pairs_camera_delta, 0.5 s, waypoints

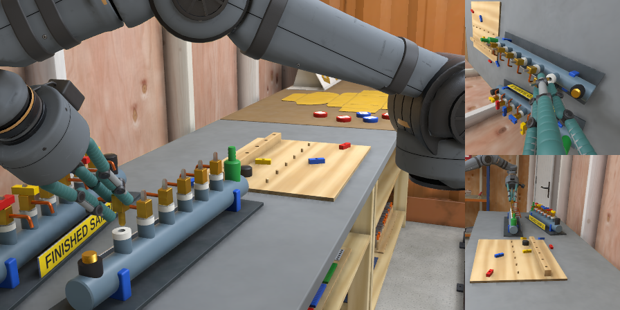R -165 63 738, 32 51 80, 63 52 -58, 21. Base. Camera 397, -2 -96 -27

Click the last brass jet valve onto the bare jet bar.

position x=+0 y=+11 z=+5 rotation rx=+0.0 ry=+0.0 rz=-0.1 grip=-21 | base forward=+0 left=+1 turn_left=+0.0
